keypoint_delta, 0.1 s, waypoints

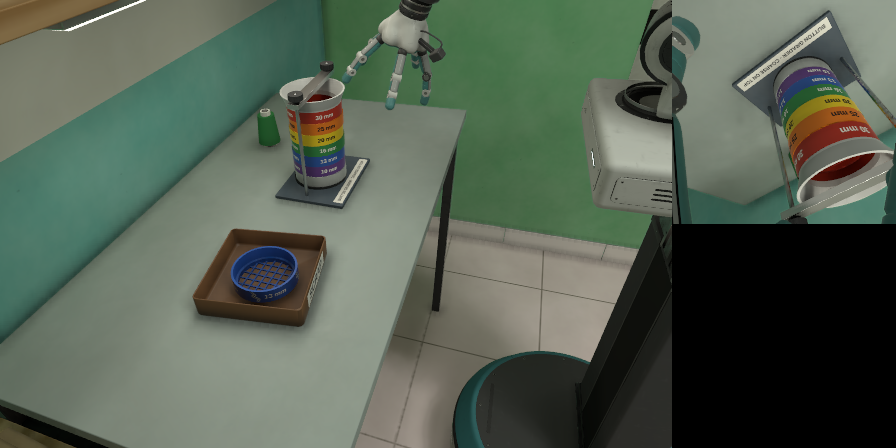R 84 396 997, -33 94 12, -88 -35 32, 158, tips 0 -90 146, 112 -36 130, 53 73 147, -53 73 147, -113 -37 129. Camera 671, -4 61 79, 100 6 0

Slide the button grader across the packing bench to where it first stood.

done
